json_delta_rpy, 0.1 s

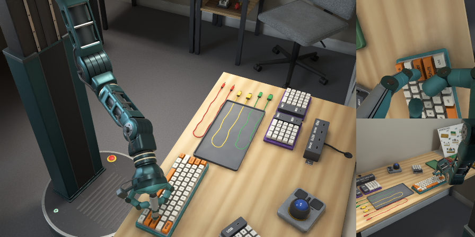R 569 -244 859, 29 -23 -93, -72 58 -38, 10, tips 0 0 152, 17 10 113, -17 10 113. Base. Camera 959 -689 1784, -42 60 -69, 82 57 0

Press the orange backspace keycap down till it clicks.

{"arm": {"grip": 0.07}}
